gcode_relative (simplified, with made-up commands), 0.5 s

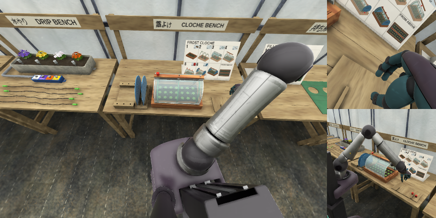R 392 -439 123, 0 1 -100, 97 -26 0, 30, tips 15 24 124, 24 69 125, 6 70 125, -10 41 66, -21 39 60. Base. Camera 7 137 787, 50 -11 -86, -21 -98 0

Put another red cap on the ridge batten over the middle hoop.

G91 G1 X-15.0 Y-79.3 Z-47.8 A0.0 B0.0 C0.0 S30.5
